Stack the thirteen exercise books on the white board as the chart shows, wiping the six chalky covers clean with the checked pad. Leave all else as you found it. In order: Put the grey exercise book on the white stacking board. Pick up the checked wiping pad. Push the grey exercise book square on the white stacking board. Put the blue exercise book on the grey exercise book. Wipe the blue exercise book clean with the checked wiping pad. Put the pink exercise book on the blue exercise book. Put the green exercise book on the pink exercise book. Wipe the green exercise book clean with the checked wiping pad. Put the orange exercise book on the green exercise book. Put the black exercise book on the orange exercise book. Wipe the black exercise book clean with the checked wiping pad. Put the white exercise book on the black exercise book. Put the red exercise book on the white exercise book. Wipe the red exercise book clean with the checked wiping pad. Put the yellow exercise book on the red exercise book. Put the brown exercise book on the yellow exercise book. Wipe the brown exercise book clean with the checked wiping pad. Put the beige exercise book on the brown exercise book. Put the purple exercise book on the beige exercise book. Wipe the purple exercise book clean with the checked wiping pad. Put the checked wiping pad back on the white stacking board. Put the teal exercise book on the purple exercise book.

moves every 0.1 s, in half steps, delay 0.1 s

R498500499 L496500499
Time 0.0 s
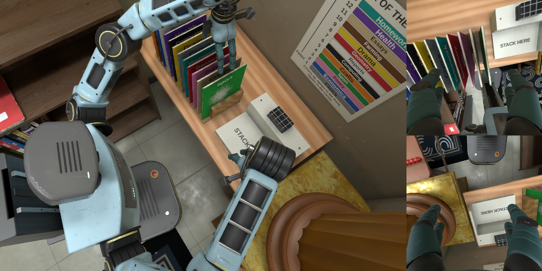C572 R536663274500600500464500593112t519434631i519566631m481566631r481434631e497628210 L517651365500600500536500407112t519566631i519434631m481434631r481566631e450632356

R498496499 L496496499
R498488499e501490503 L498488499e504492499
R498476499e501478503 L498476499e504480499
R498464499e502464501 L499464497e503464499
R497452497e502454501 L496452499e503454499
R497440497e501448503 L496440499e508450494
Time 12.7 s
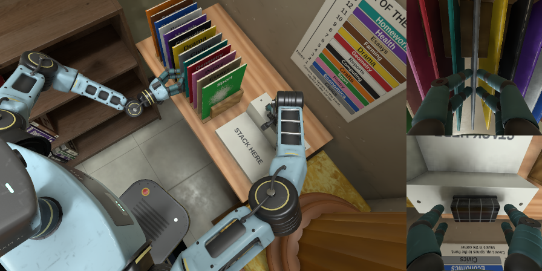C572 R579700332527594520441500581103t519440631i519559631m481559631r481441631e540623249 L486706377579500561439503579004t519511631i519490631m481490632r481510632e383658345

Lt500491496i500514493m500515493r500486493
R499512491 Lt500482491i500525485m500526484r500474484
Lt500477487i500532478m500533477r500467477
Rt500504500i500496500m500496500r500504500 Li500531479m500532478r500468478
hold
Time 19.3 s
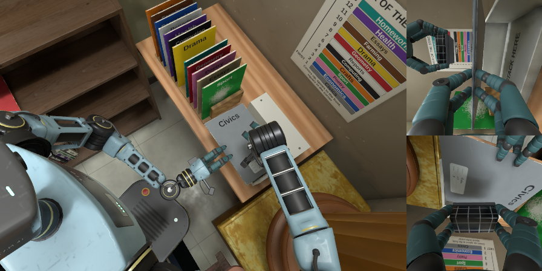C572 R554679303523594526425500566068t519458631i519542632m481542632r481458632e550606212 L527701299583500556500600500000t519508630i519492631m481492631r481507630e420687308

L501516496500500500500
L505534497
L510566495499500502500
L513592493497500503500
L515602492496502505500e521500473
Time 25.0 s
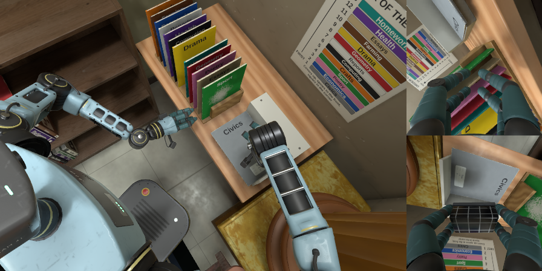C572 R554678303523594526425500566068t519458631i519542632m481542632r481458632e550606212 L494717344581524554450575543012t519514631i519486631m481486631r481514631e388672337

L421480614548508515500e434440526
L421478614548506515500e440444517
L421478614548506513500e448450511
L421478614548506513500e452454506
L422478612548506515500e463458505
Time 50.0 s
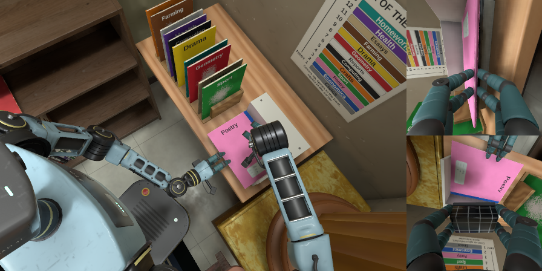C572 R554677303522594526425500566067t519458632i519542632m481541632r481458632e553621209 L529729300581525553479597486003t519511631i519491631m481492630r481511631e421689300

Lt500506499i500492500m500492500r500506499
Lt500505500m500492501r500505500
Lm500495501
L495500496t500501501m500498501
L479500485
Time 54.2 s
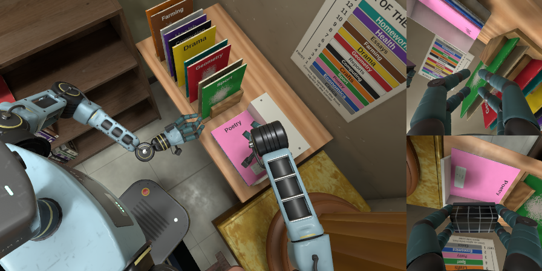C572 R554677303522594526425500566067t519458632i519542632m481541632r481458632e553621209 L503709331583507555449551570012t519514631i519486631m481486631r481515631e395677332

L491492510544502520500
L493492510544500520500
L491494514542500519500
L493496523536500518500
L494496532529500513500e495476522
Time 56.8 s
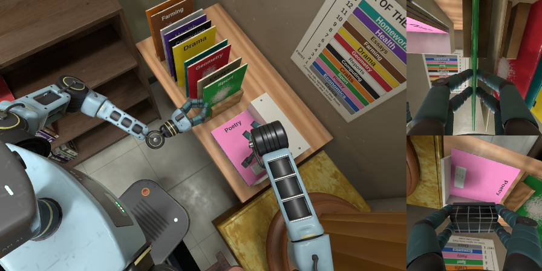C572 R554677303522594526425500566067t519458632i519542632m481541632r481458632e553621209 L508706346579500561439503579000t519508630i519492630m481492631r481508631e401673335

L450488459e463492512
L422486442502502501500e444490512
L398484429502504501500e428486511
L386486421502506501500
L382488415
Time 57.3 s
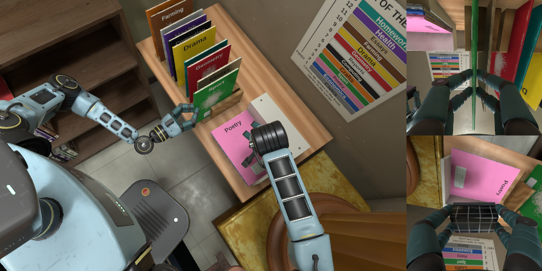C572 R554677303522594526425500566067t519458632i519542632m481541632r481458632e553621209 L495704337580500560440502580000t519508630i519492630m481492631r481508631e390672337

L382490415501506498500
L387492413497506495500e425486492
L399492412492508491500e436488491
L428492415484508485500e459496490
L459494422475506480500
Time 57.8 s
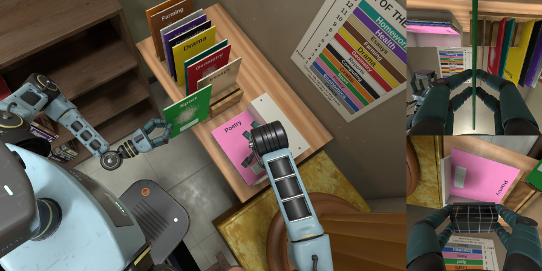C572 R554677303522594526425500566067t519458632i519542632m481541632r481458632e553621209 L474702322582501557443504582000t519508630i519492630m481492631r481508631e377671335

L492498433466506475500
L514500441462506474500
L525500445460506473500
L530500449458506472500
L530500449458506472500t500480489r500469478
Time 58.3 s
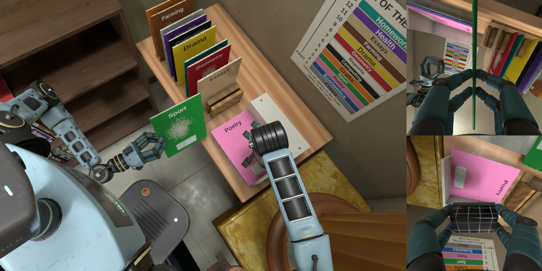C572 R554677303522594526425500566067t519458632i519542632m481541632r481458632e553621209 L471701309585500553449531581000t519507630i519492630m481492631r481508631e377676331

L532500451458506472500
L530502449458508474500e526514489
L530500451458508474500
L530500451457508476500
L532500451457506476500
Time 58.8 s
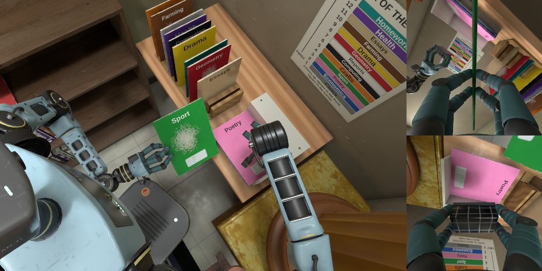C572 R554677303522594526425500566067t519458632i519542632m481541632r481458632e553621209 L478701299587500549461562568000t519507630i519492630m481492631r481507630e383681326

L532500449457506476500
L534500450455506476500
L539500455455506476500
L547502462455504476500
L566502476457500476500e545512484
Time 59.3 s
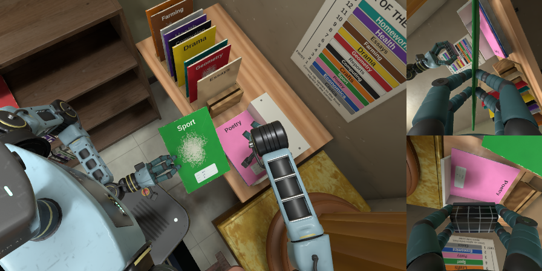C572 R554677303522594526425500566067t519458632i519542632m481541632r481458632e553621209 L485701289589500546477587543000t519507630i519492630m481492631r481507630e390687319

L586502491459496477500e559510485
L610500511461494477500
L624500526464490481500
L629498538468488482500t500481490i500532479m500533477r500470480
L626500541472488483500
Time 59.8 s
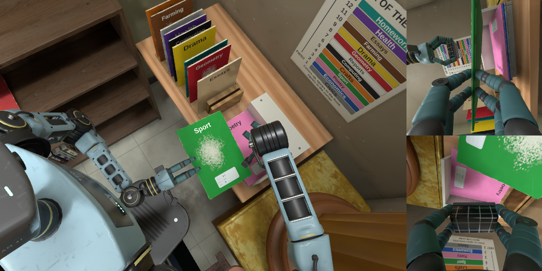C572 R554677303522594526425500566067t519458632i519542632m481541632r481458632e553621209 L502701289587499549490598519000t519507630i519492631m481491631r481507630e402690313

L609500540477490487500e572488484
L590500534482492490500e562486490
L564500524488494492500e545486497
L543500515493496496500
L523500507497498497500i500532477
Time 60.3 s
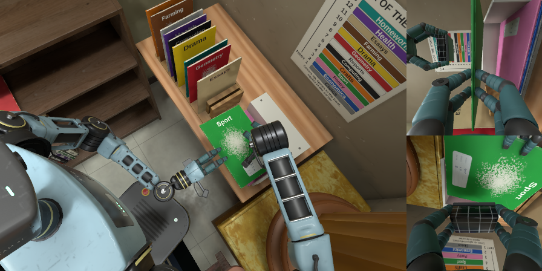C572 R554677303522594526425500566067t519458632i519542632m481541632r481458632e553621209 L524701298583500556499600502000t519507630i519491631m481491631r481507630e418688307

hold
hold
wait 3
L501502498
hold
hold
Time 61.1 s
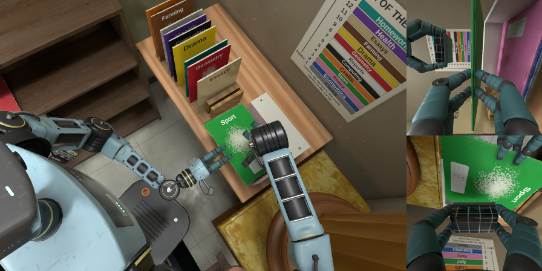C572 R554677303522594526425500566067t519458632i519542632m481541632r481458632e553621209 L526701299583500556500600500000t519507630i519491631m481491631r481507630e419688307

hold
L501512496
L504526495500500500500
L508552494499500502500
L513572493497500503500
L515584492496502505500t500482491i500533477m500533476r500471480
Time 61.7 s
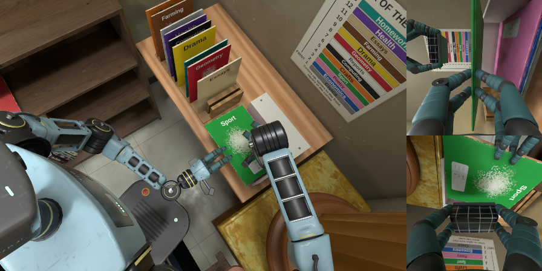C572 R554677303522594526425500566067t519458632i519542632m481541632r481458632e553621209 L528708299583501556499600500000t519507630i519491631m481491631r481507630e420688304

L514586494496502507500
L512578495492502512500
L509566499489502515500
L506554500489502515500
L505546497491502514500
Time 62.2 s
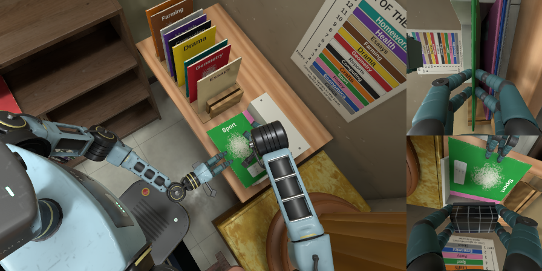C572 R554677303522594526425500566067t519458632i519542632m481541632r481458632e553621209 L530723298583510555492599494000t519508630i519492631m481492631r481507630e422689300

L504538495495502511500
L502532494t500486493i500525484m500526484r500476486
Lt500495498i500509496m500509496r500491496
L502512494499502502500t500501500i500499501m500498501r500500499
Lt500502499i500496500m500496500r500502499
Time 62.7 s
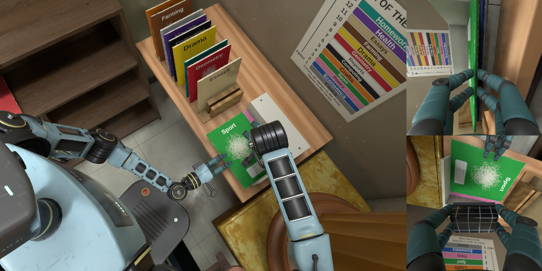C572 R554677303522594526425500566067t519458632i519542632m481541632r481458632e553621209 L530728298583515555488599492001t519509631i519492630m481492630r481509631e423689298

Lt500504499i500495500m500495500r500504499
Lt500507500i500493499m500493500r500507500
Li500493500m500493500
Li500496500m500496500r500504501
L495500496
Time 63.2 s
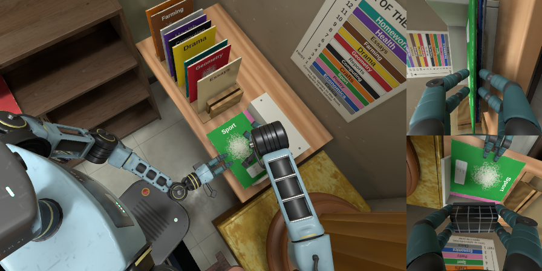C572 R554677303522594526425500566067t519458632i519542632m481541632r481458632e553621209 L531729298583515554487599492017t519516631i519483631m481483631r481516630e423689298

L479500485e486502517
L464498474e475508520
L464482474500502500500e468506528
L476468484500504500500
L504470501
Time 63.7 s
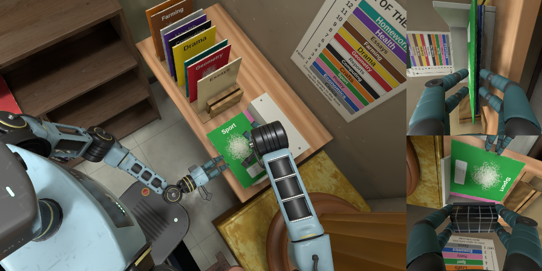C572 R554677303522594526425500566067t519458632i519542632m481541632r481458632e553621209 L526727295583516553487599492018t519517631i519483631m481483631r481517631e420690300

L529482515
L542492519
R502502494 L542498519
L528500511
L515502505
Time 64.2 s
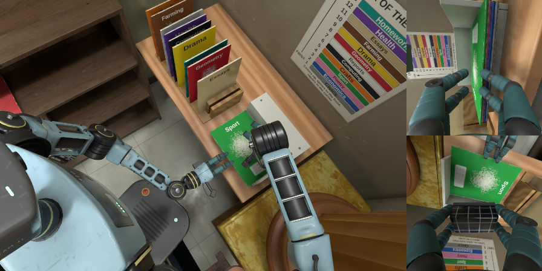C572 R554677303522594526425500566067t519458632i519542632m481541632r481458632e553621209 L532723298584516552487599492018t519517631i519483631m481483631r481517631e423688301

hold
hold
hold
R499510497 L495500494
R492520500 L485496489
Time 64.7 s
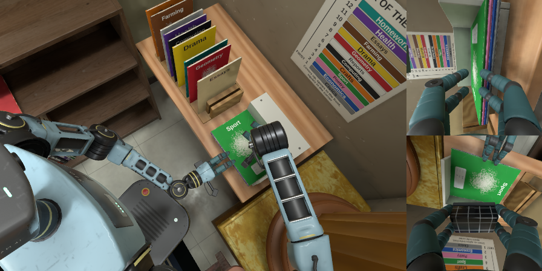C572 R554677303522594526425500566067t519458632i519542632m481541632r481458632e553621209 L532724298584516552487599492018t519517631i519483631m481483631r481516631e423688301

R482538505 L471492491504500501500t500496499i500507498m500507498r500494498
R472554510 L458486500508500502500t500490496i500516494m500516494r500485494
R459578517 L449482524517498505500t500498500i500502500m500502500r500499500
R451598523 L441482549524498510500t500497500i500504499m500505499r500495499e450496562
R444616527 L435486576533500514500t500504502i500493503m500493503r500506503e440488580
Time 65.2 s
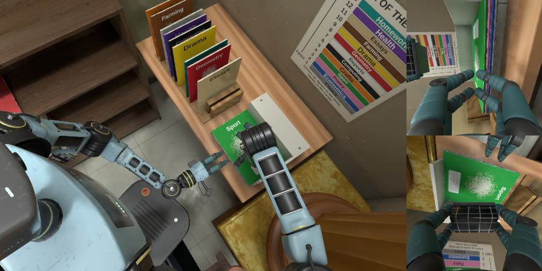C572 R549687305522594526425500566067t519458632i519542632m481541632r481458632e553623213 L525721300583515553485599497004t519511629i519491628m481491629r481509629e418689304

R439624527 L428490597538502518500e431478594
R437630529 L424492611542504519500t500503501r500505502e424470596
R439628527 L420492616542504521500e421460593
R452618519 L420492618542502521500e422454585
R471600506 L420490616542498521500e425452575
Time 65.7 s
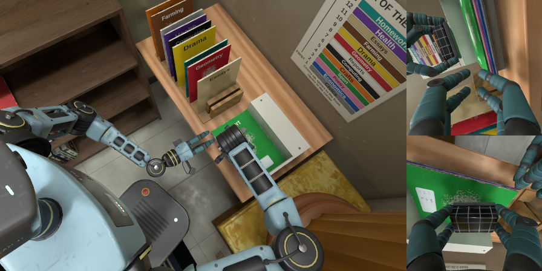C572 R537712312522594525425500566067t519458632i519542632m481541632r481458632e551633226 L510719320583512555472593523012t519514631i519486631m481486631r481514631e404686320

R501568475 L421488614540496521500e427450566
R529536446 L423484614540494521500e430448558
R552514420 L423484614538494520500e432446550
R567508412500502500500 L423482614538492520500e435444543
R578508438500508500500 L422484616537492522500e438444537
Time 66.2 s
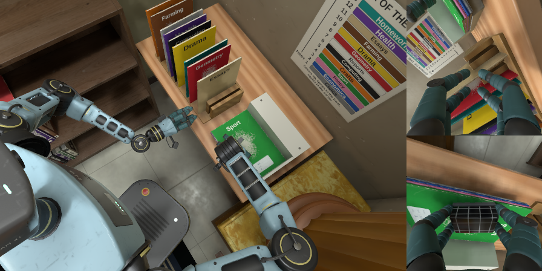C572 R539722306522594526425499566067t518458632i519542632m481541632r481458632e551638224 L494716344580508559458579546013t518514631i519485631m481486631r481514631e389676333

R585508476498514499500 L422484616537492524500e442444532
R598508522500522500500 L422486618537492524500e446446527
R610508551500528500500 L422484616535492523500e450448520
R612508564500530500500 L422484616535490523500e455452516
R599504560501526498500 L422484616534490525500e460456513
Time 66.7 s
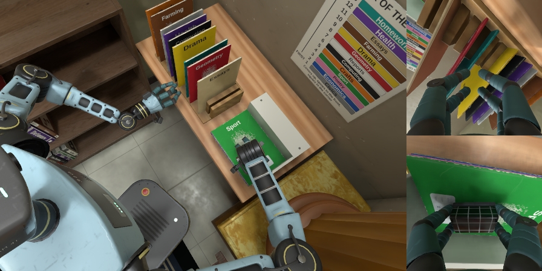C572 R559722307525594522435500576067t518458632i519542632m481541632r481458632e551638222 L476712371576505565444555562013t519514631i519485631m481486631r481514631e375663340

R557488539 L422484616534490525500e465460510
R509470518501504498500 L423484614534490525500e472464508
R456466505503492499500 L421482614534490527500
R415472499503484499500 L420480611534490527500
R385486498501480498500 L423480606532490526500
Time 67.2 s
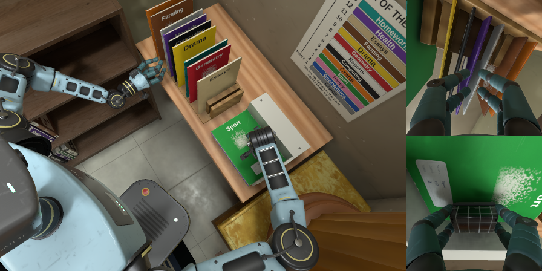C572 R563718312526594521438500579067t518458632i519542632m481541632r481458632e550637226 L462709393571502570433531567013t519514631i519485631m481486631r481514631e368656341

R375498499500478500500 L432484598528492523500
R379504500500478500500e486502546 L450488587523492522500
R392510498499478502500e483508547 L467494572519494519500
R421524497499484502500e481516547 L484496552514496515500
R453536498e480524544 L492496531510498509500
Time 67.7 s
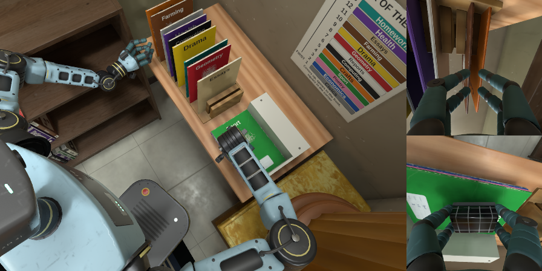C572 R539718313524594525427500569067t518458632i519542632m481541632r481458632e550636229 L450707412568500574426508567013t519514631i519485631m481486631r481514631e365652342

R495536511500500500500 L498498514
R532522525500510500500
R570508545500520500500 L501498498
R596508557500526500500
R605508562500528500500
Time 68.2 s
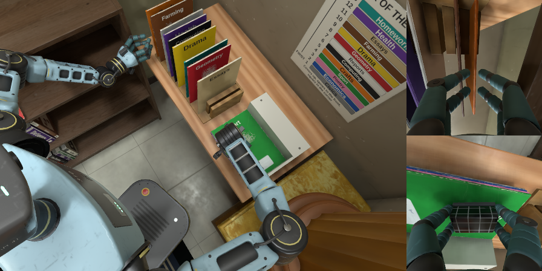C572 R541722318524594524430500571067t518458632i519542632m481541632r481458632e548639233 L449706416567500574426504567013t519514631i519485631m481486631r481514631e367652342

R600508550501526498500
R591508516501520498500
R581508475501514498500
R576508436e512498474
R571502413e522490456
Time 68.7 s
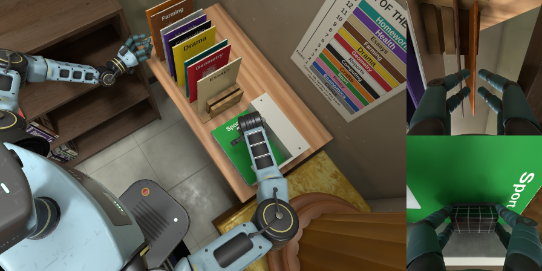C572 R559722324527594520441500580067t518458632i519542632m481541632r481458632e545641239 L450707416567500574426504567013t518514631i519485631m481486631r481514631e367652342

R548474425501500498500
R522440448500496500500
R497404470500492500500
R481386473500488500500
R471380470500486500500
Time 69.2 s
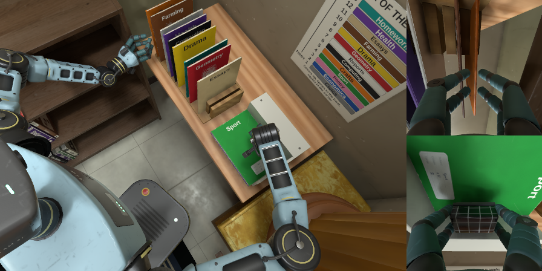C572 R566712313527594521439499579067t518458632i519542632m481541632r481458632e551636227 L450706416567500574426504567013t518514631i519485631m481486631r481514631e367652342

R465382464500482500500
R462382459500482500500e505450476 L502498494e516510503
R460386459498480499500 Le519508506
R462394461498482499500
R467406465497484501500
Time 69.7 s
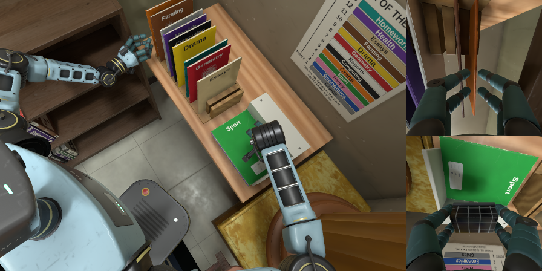C572 R558688307525594524430500572067t518458632i519542632m481541632r481458632e553625215 L450706416567500574426504567013t518514631i519485631m481486631r481514631e367652343

R475428471499488502500
R484450478499490502500
hold
R497488491
hold
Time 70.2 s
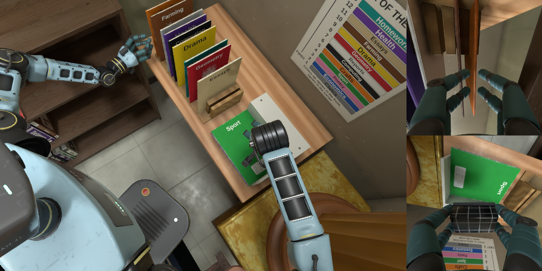C572 R554676303522594526425500566067t518458632i519542632m481541632r481458632e553621209 L450706416567500574426504567013t519514631i519485631m481486631r481514631e367651343

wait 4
L500498494
L500496494
R499502496
Ri499469495m499470494r499532494
hold
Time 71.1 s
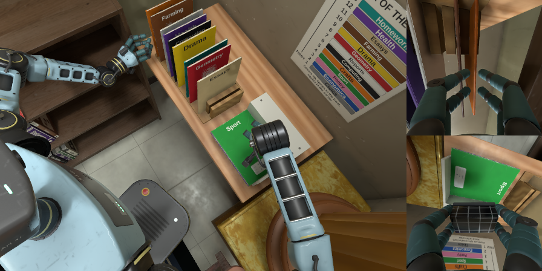C572 R554676303522594526425500566067t518458632i519542632m481541632r481458632e553621209 L450706416567500574426504567013t519514631i519485631m481486631r481514631e367651343

hold
L515498511
L529498528502500501500
L538498533
L538500526t500496500i500504500m500504500r500495500
L529498515499500502500
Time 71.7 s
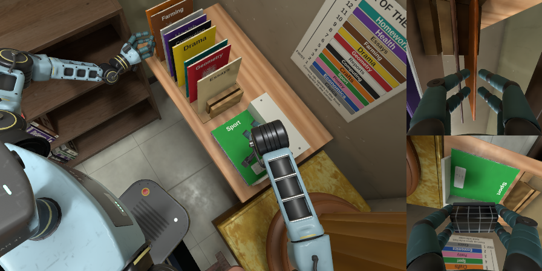C572 R554676303522594526425500566067t518458632i519542632m481541632r481458632e553621209 L454706421567499574426503567012t518514631i519486631m481486631r481514631e372654344

L519496508t500496500i500504500m500504500r500495500
Lt500496500i500498501m500504500r500495500
Lt500501500m500501500r500500499
Lt500492496i500509496m500511495r500487494
L509498497t500484492i500521489m500523487r500476486
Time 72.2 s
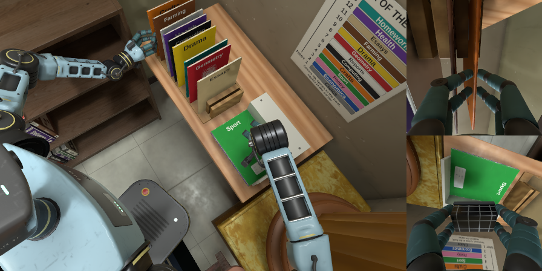C572 R553676303522594526425500566067t519458632i519542632m481541632r481458632e553621209 L456706423568500574426503568004t518511631i519491630m481490631r481510631e373654344

Lt500478487i500529481m500531479r500467478
L506496495t500479488i500527482m500529481r500468479
L499494489r500469479
L486490479503496499500i500526483m500528482
L460486459502494501500
